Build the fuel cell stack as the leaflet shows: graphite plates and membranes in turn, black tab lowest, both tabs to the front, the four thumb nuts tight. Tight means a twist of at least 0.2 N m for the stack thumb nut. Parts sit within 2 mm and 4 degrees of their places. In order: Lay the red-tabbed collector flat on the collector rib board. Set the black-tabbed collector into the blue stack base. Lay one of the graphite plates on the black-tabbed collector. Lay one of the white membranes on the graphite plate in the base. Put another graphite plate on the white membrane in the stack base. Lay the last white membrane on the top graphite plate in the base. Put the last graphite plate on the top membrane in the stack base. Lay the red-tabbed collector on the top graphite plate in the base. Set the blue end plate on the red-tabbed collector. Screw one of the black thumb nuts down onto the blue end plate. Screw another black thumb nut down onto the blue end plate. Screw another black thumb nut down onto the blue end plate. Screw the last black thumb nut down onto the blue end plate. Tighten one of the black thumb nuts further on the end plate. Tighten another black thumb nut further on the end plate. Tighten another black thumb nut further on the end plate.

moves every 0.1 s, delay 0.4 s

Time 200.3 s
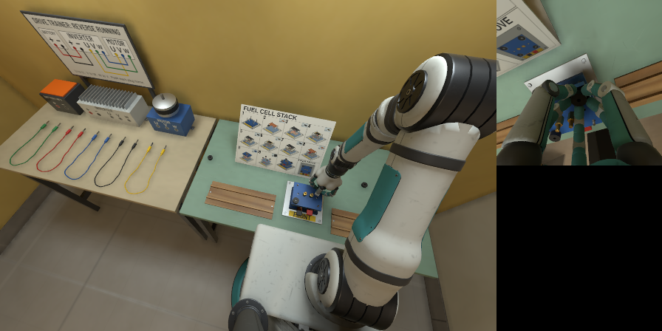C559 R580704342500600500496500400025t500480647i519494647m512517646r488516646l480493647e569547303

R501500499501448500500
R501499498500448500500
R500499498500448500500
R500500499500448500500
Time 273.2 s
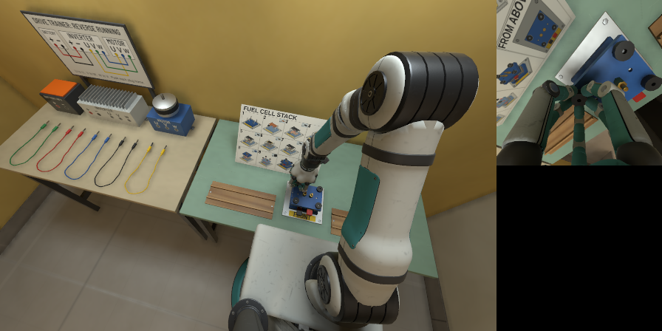C559 R556701347500600500453500412020t500482646i518494646m511514646r489514646l482494646e555547304

Rt500510494m491491493r508490493l516504491
hold
R501499498
R501501498t500511494i484503491m490490493r508489493l517504490
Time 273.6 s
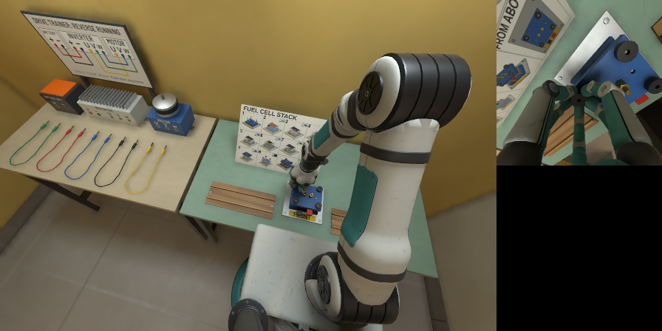C559 R556704347500600500453500412020t500482646i518494646m511514646r489514646l482494646e555548306

R501502499500503500500t500512493i483503490m490489492r509488492l518505489
R501502499500522500500t500513493i482503490m489489492l519505489
R501502498500542500500m489488491
R501502498500552500500t500513493i482504490r510487491l520505488
R501502498500555500500
R501502498500555500500l520504488
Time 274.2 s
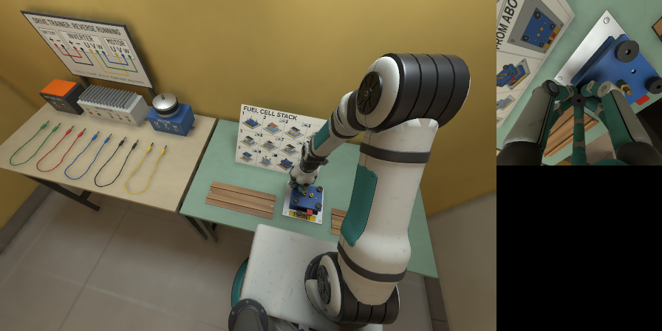C559 R556704348500600500452500412020t500482645i517494646m511514645r489514645l482494646e555548306

R501502498500555500500m488488491
R501502498500555500500
R501502498499555500500
R501502498499555500500
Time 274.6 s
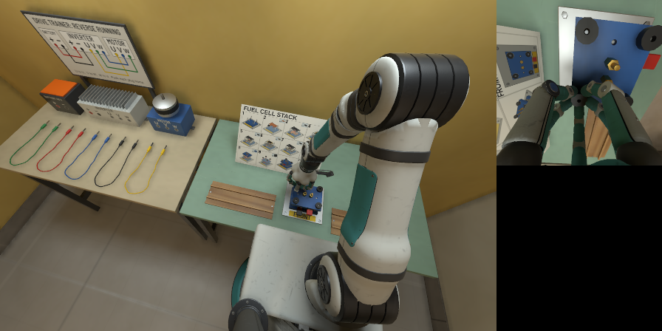C559 R556704348500600500407500464020t500482645i517494646m511514645r489514645l482494646e555548306

R501502498500555500500
R501502498500554500500
R501502498500554500500
R501502498500555500500
